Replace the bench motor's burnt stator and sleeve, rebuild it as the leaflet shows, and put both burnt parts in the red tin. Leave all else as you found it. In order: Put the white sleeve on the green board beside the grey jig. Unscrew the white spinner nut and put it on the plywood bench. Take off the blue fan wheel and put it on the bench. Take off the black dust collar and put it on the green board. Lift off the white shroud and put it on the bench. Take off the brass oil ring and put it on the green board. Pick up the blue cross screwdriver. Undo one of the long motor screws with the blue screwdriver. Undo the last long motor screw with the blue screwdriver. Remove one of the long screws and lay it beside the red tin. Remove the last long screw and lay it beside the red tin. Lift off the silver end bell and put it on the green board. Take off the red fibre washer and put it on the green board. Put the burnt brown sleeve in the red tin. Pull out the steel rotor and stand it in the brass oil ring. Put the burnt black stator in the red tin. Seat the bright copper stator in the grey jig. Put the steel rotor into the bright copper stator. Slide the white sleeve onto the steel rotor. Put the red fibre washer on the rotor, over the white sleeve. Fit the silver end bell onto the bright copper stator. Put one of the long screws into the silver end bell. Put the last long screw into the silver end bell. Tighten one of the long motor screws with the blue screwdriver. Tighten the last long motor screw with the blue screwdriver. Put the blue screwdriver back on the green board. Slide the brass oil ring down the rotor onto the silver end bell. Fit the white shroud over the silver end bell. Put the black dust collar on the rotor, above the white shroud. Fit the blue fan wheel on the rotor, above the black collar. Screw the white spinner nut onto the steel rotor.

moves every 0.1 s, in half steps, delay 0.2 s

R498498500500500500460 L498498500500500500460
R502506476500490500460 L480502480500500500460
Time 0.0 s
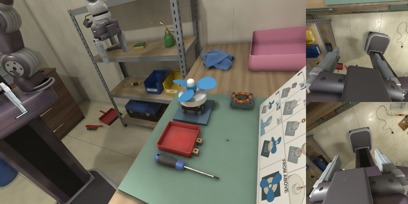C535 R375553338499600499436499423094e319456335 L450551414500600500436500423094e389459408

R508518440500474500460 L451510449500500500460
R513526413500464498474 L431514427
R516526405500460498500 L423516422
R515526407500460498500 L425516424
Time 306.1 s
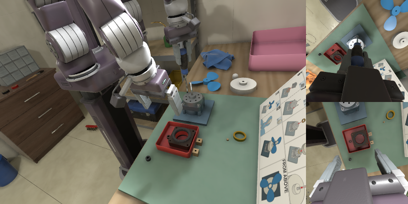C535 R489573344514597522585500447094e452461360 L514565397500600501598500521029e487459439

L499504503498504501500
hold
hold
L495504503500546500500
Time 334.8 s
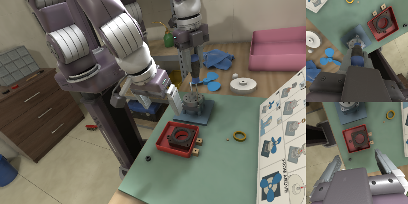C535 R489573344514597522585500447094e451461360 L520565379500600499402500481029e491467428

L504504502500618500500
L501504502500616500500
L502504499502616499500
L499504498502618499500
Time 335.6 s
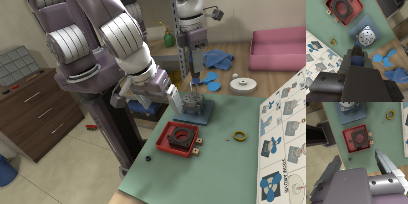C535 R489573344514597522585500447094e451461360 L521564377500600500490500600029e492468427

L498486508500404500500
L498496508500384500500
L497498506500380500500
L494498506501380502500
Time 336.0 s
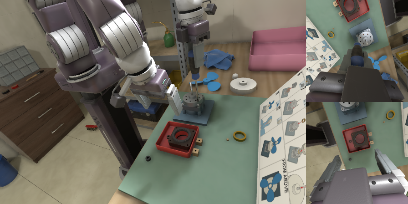C535 R489573344514597522585500447094e451461360 L521561378500600500447500584029e491466428

L494498506501382502500
L493498504500380500500
L493498504500380500500
L492498502500382500500
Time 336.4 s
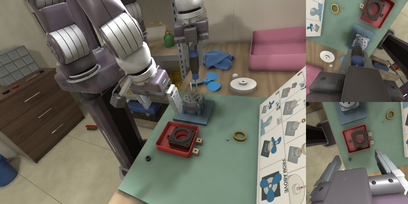C535 R489573344514597522585500447094e451461360 L520561379500600500400500502029e491466429

L494498501500380500500
L495498498500380500500
L495498498500380500500
L496498498500380500500
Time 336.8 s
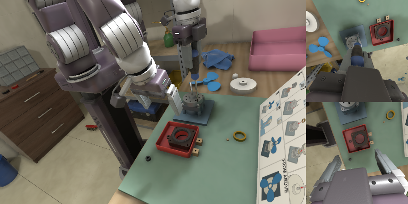C535 R489573344514597522585500447094e451461360 L519561378500600500434500425029e490465429

L498496497499380498500
L498496497499380498500
L498498497498380501500
L501498497498380501500
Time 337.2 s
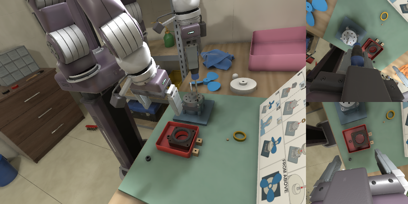C535 R489573344514597522585500447094e451461360 L519561377500600500516500401029e490466428

L503498498500378500500
L504498500499380498500
L503498501499380498500
L503498501500380500500
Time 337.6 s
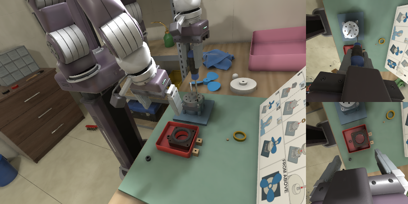C535 R489573344514597522585500447094e451461360 L519561376499600500580500440029e490466428

L504498502500388500500
L504498502500430500500
L501498502500472500500
hold
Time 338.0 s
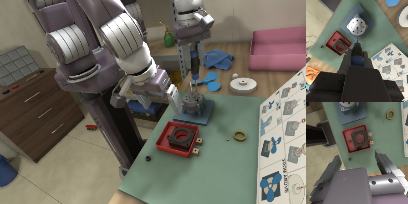C535 R489573344514597522585500447094e451461360 L520561376500600500598500521029e491466428

hold
L499516503
L499530503500504500500
L498524504500522500500
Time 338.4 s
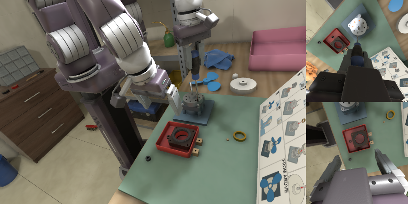C535 R489573344514597522585500447094e451461360 L520561376500600500597500523029e491467427

L497506502499540498500
L498504504500532500500
hold
L499504503500502500500
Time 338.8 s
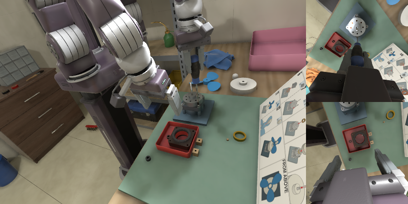C535 R489573344514597522585500447094e451461360 L520565376500600500600500505029e491468426

hold
L498504504500508500500
L496504505500548500500
L494504506500590500500
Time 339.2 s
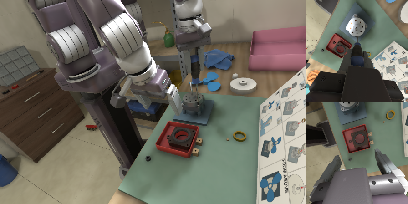C535 R489573344514597522585500447094e451461360 L520565376500600500600500502029e491468426

L494504506500612500500
L494504506500618500500
L495504507500616500500
L495504507498618501500
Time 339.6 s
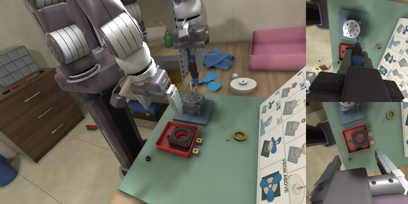C535 R489573344514597522585500447094e451461360 L519565376500600500581500442029e491468426

L496504509499618503500
L496504509501618502500
L496504509500618500500
L499504510500618500500
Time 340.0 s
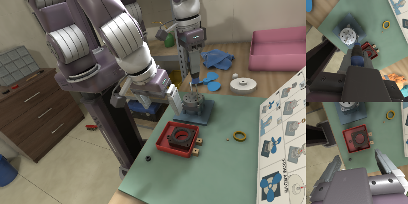C535 R489573344514597522585500447094e451461360 L519565377500600500499500400029e491467427

L500504509501616502500
L500504509501616502500
L501504506503616501500
L501504506503618501500
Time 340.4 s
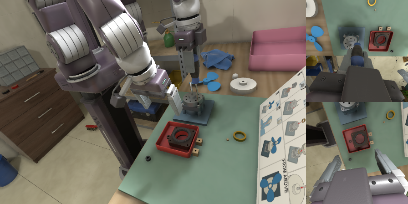C535 R489573344514597522585500447094e451461360 L519565378500600499432500427029e491467428

L501504506501618502500
L503504505500618500500
L502504503500616500500
L503504501503618501500
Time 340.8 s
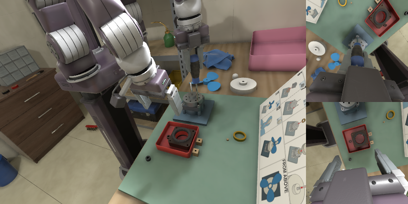C535 R489573344514597522585500447094e451461360 L520565378500600500400500502029e491467428

L503504501503618501500
L502504499500618500500
L500504500500616500500
L500502500500608500500
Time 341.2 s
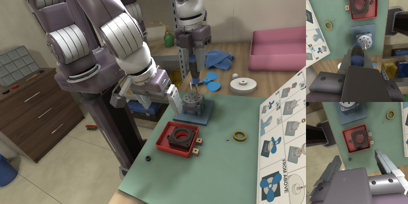C535 R489573344514597522585500447094e451461360 L521565378500600500445500583029e492468427

L498486501500566500500
L499472503500510500500
L498474505500448500500
L498488508500404500500
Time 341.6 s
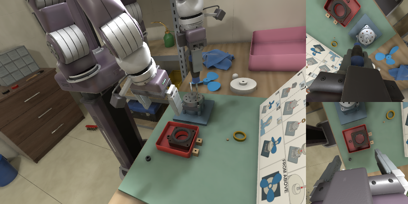C535 R489573344514597522585500447094e451461360 L521563377500600500490500600029e492468427

L496496509500384500500
L495498507500382500500
L494498506501382502500
L494498506501382502500
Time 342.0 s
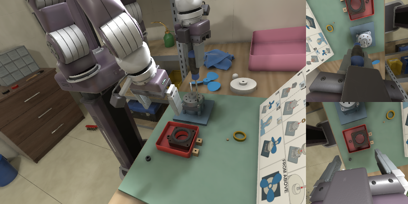C535 R489573344514597522585500447094e451461360 L521561378500600500422500562029e491466429

L495498503500380500500
L492498502500380500500
L492498502500380500500
L494498501500380500500
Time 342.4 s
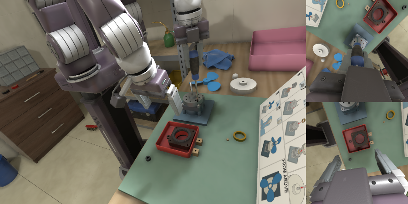C535 R489573344514597522585500447094e451461360 L520561378500600500400500491029e491466429

L495498498500380500500
L496496498500380500500
L496496498500380500500
L498498497499380498500
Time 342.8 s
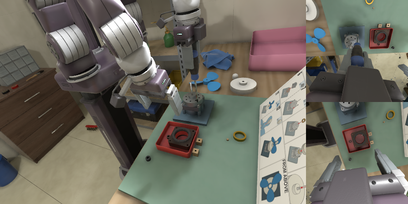C535 R489573344514597522585500447094e451461360 L519561378499600501443500418029e490466429

L498498497499380498500
L499498498497380499500
L502498499498380501500
L503498498500380500500
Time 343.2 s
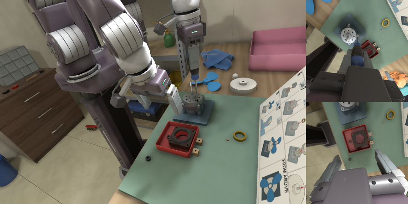C535 R489573344514597522585500447094e451461360 L519561377500600500527500404029e490466428

L503498498500380500500
L503498501499380498500
L504498502499380498500
L504498502500388500500
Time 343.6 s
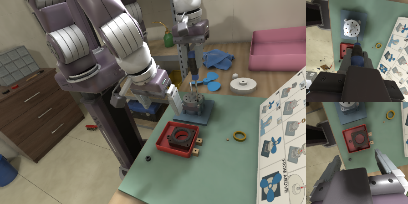C535 R489573344514597522585500447094e451461360 L520561376500600500591500459029e490466427

L504498502500430500500
L501498502500472500500
hold
hold
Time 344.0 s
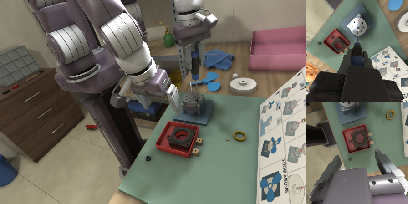C535 R489573344514597522585500447094e451461360 L520561376500600500598500522029e491467427

L498514504500500500500
L498530504500504500500
L498524504500522500500
L497508502500540500500
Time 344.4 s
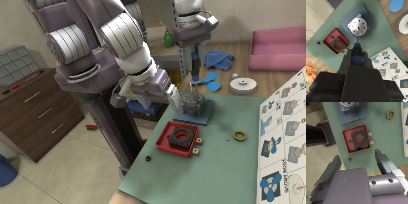C535 R489573344514597522585500447094e451461360 L520565376500600500598500522029e491468426

L498504504500532500500
hold
L499504503
hold
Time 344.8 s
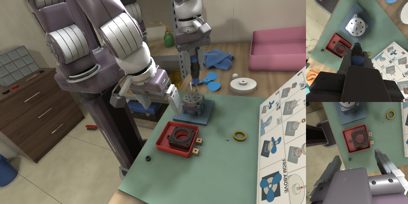C535 R489573344514597522585500447094e451461360 L520565376500600500600500503029e491468426

L498504504500508500500
L496504505498548501500
L494504506498590501500
L494504506500612500500
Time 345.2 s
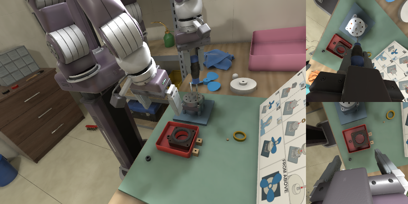C535 R489573344514597522585500447094e451461360 L520565376500600500600500497029e491469426

L494504506500616500500
L495504507500618500500
L495504507500618500500
L496504509500618500500
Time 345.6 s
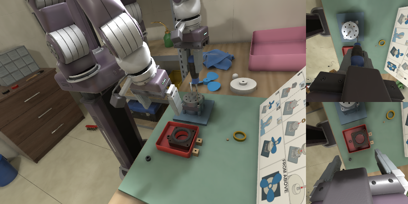C535 R489573344514597522585500447094e451461360 L519565376500600500568500426029e491468426

L498504508501618502500
L499504510501616502500
L500504509501616502500
L500504509501618502500
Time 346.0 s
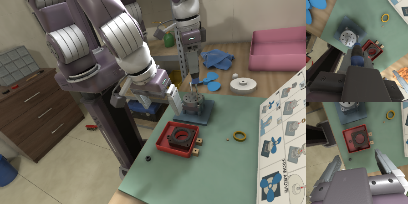C535 R489573344514597522585500447094e451461360 L519565378501600500479500402029e490467427

L499504507501618502500
L501504506501618502500
L501504506501618502500
L503504505501618502500
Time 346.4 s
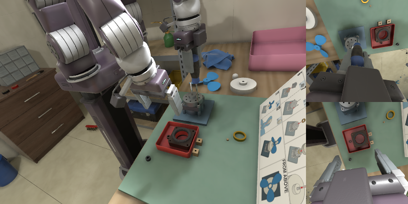C535 R489573344514597522585500447094e451461360 L520565378500600499418500443029e491467428

L503504505500618500500
L502504503502616499500
L501504502502616499500
L503504501503618501500
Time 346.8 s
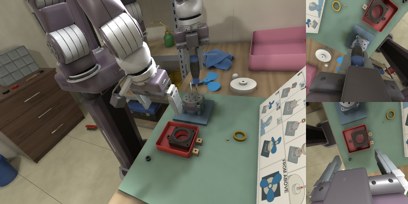C535 R489573344514597522585500447094e451461360 L521565378500600499406501534029e491467428

L503504501501618502500
L500504500500618500500
L498500501500610500500
L498486501500564500500
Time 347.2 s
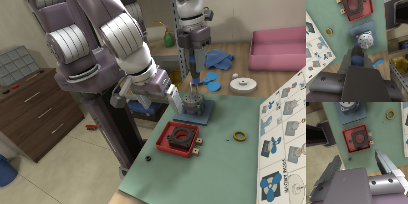C535 R489573344514597522585500447094e451461360 L521565378500600500454500589029e492468427

L498472504500510500500
L498474505500448500500
L498486508500404500500
L498496508500384500500
